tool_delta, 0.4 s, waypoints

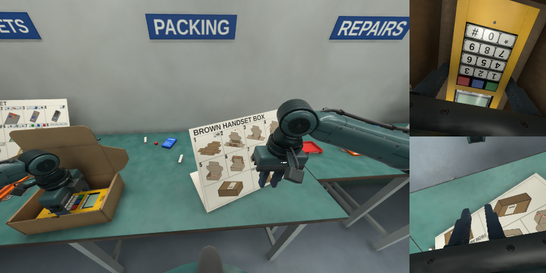R 182 333 249, 0 100 1, -100 0 -2, 24. L -447 475 265, 0 100 0, -17 0 99, 91. Base. Camera 499, 0 57 82, 100 0 0

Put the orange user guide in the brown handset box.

L499498474500500500500 B500500500
